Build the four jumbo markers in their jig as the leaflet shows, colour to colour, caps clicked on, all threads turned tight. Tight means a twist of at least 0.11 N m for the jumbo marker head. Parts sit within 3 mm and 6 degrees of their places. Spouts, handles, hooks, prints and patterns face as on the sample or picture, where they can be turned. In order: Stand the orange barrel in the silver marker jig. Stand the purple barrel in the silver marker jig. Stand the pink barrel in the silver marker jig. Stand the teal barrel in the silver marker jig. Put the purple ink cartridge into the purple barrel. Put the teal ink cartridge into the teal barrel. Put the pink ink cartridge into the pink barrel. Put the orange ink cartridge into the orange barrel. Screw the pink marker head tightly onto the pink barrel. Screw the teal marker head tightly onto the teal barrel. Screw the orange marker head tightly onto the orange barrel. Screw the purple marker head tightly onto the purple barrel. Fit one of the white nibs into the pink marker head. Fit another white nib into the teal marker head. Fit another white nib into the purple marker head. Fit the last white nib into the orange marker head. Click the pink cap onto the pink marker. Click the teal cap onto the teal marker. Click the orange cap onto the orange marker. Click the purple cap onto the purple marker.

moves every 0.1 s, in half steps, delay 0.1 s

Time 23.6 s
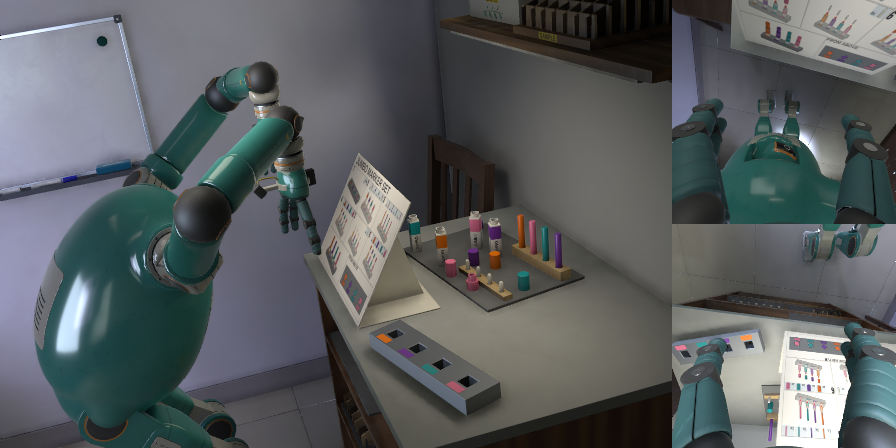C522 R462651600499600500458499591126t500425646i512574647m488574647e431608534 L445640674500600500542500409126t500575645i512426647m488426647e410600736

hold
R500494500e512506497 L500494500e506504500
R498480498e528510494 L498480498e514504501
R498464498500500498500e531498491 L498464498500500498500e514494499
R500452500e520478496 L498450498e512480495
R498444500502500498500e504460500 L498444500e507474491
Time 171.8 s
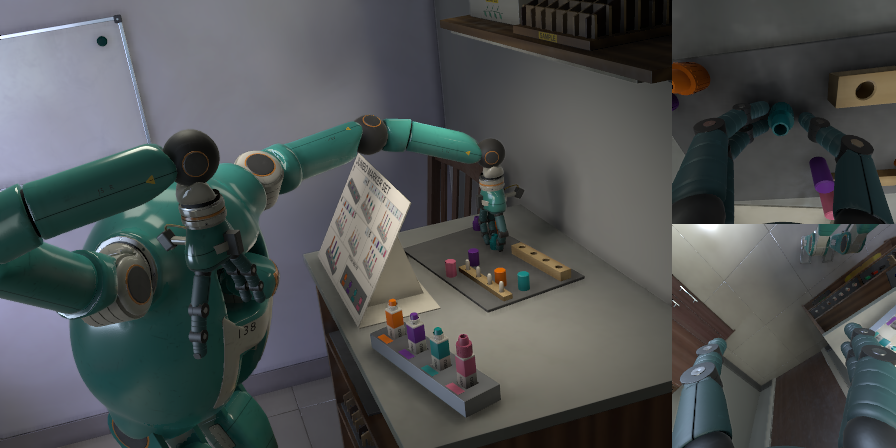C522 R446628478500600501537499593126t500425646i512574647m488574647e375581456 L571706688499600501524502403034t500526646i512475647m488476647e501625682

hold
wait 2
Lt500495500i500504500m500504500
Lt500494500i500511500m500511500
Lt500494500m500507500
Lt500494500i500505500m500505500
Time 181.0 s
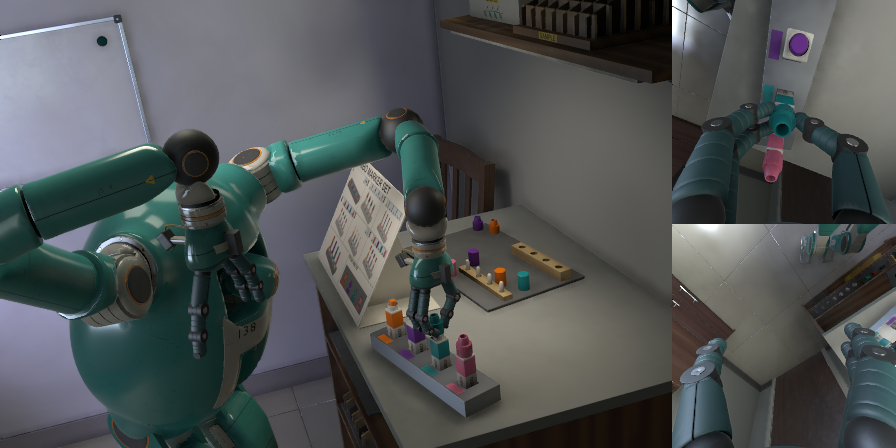C522 R446628478500600501537499593126t500425646i512574647m488574647e375582456 L522683554499600499578501563017t500518644i512483646m488485645e519611627

Lt500461474i500535480m500531484
L500504502500506498500
L500504500500514498500
L500504500500524500500
L500504500502538500500
L500504502502568500500
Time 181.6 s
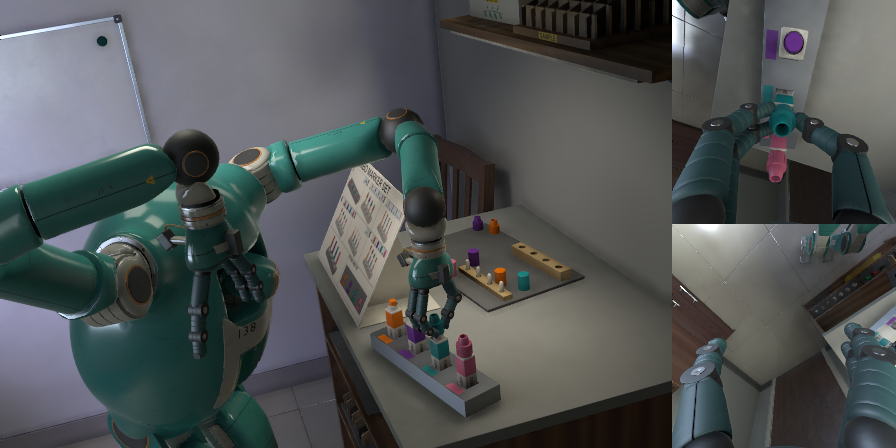C522 R446628478500600501537499593126t500425646i512574647m488574647e375582456 L522683554500600498583501555016t500517644i512483646m488485645e519611627

L498504502500596500500e500504500
L498504500498608498500
L498500502498610498500
L498500502500610498500t500463477i500534481m500529485
L498500502500610498500
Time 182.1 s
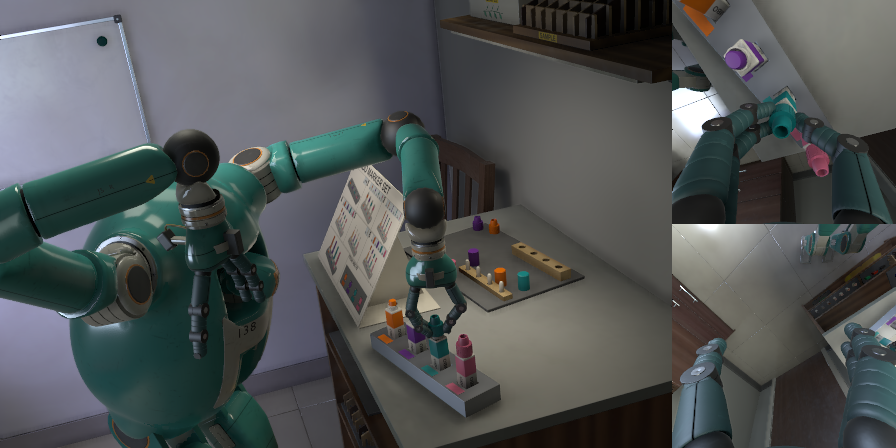C522 R446628478500600501537499593126t500425646i512574647m488574647e375581456 L522684554500600498597500476016t500517644i512483646m488485646e519613627

L498500502500610500500t500462476i500535480m500530484
L497500503500610500500
L499500504500612500500e502502502
L499500504500610500500
L499500504498610498500
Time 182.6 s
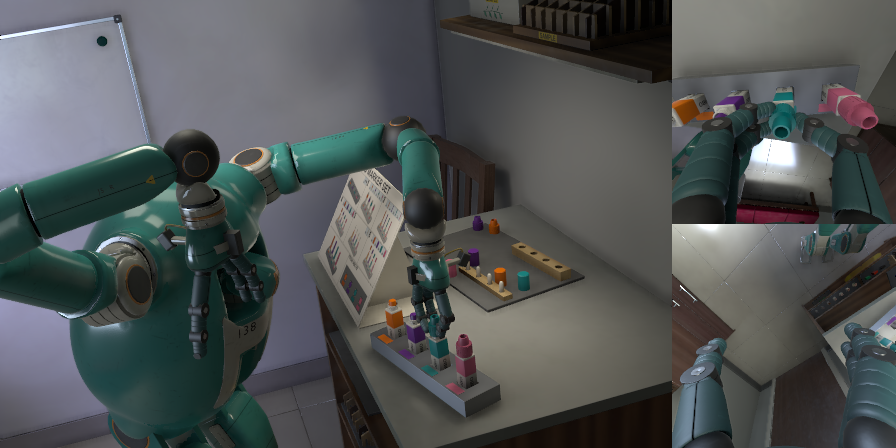C522 R446628478500600501537499593126t500425646i512574647m488574647e375582456 L522684554500600499530499405016t500518644i512484646m488485646e519615627

L499500504498610500500
L499500504500608500500
L500500502500610498500e500502500
L500500502498610498500
L500500502500610500500
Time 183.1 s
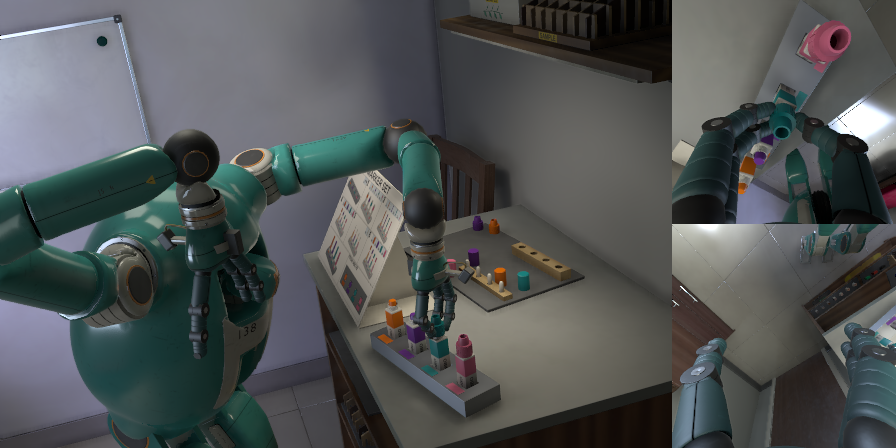C522 R446628478500600501537499593126t500425646i512574647m488574647e375582456 L522684554500600499435499424016t500518644i512483645m488485646e520617628

L500500502500610500500
L500500502500612500500
L500500502500610500500e500500502
L500500502500610500500
L500500502500610500500
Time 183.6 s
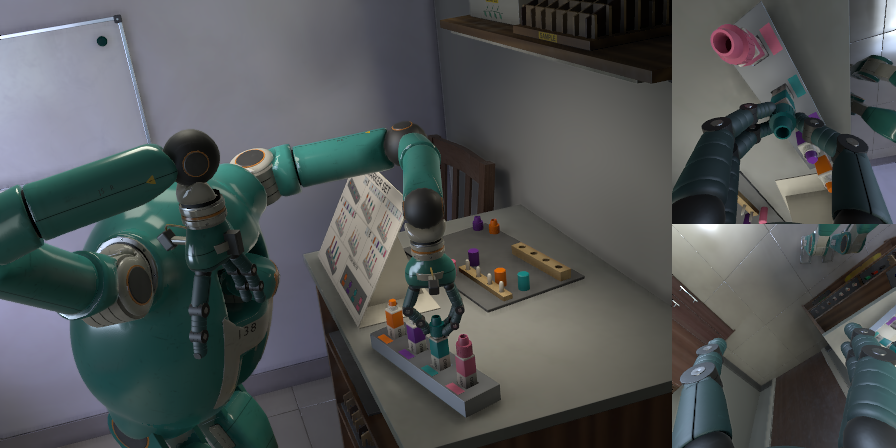C522 R446628478500600501537499593126t500425646i512574647m488574647e375582456 L522684554500600499401501516016t500518644i512483645m488485646e520618629

L500500500500610500500
L500500500500610500500
L500500500500602500500
L500500502502566500500
L502500502502524500500
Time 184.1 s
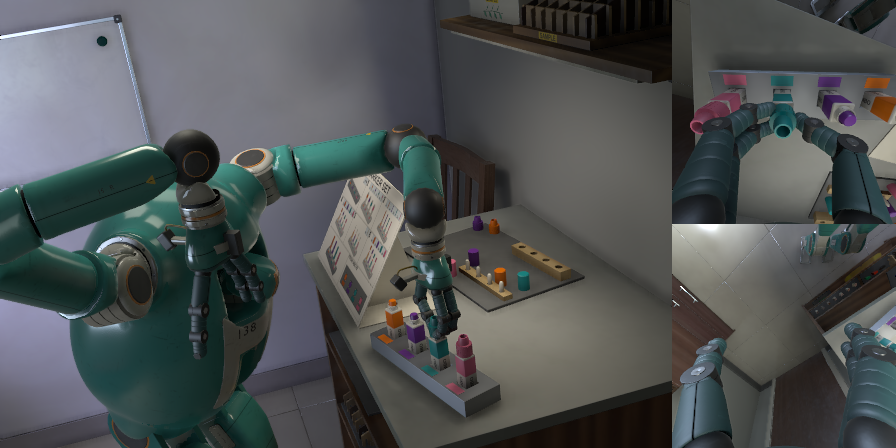C522 R446628478500600501537499593126t500425646i512574647m488574647e375582456 L522684554500600498460502592016t500518644i512483645m488485646e520620629

Le500492498
hold
hold
Lt500470484i500527487m500523489
Lt500489496i500510497m500508497
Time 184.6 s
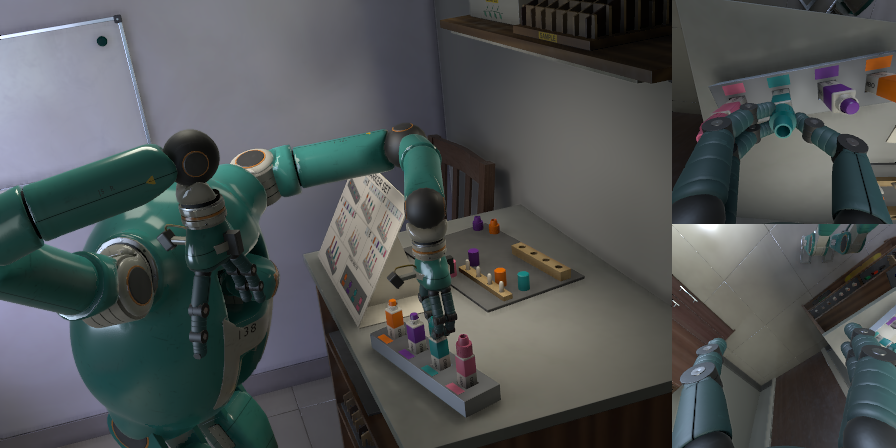C522 R446628478500600501537499593126t500425646i512574647m488574647e375582456 L522684554500600498470501595016t500518644i512483645m488485646e520619629

L500498502502494500500t500501500i500499500m500499500
L500498502502490500500t500502500i500498500m500498500
L500500500500478500500t500503500i500497500m500498500
L498500500500462500500t500503500i500497500m500497500
L498500502500432500500t500507500i500494500m500492500
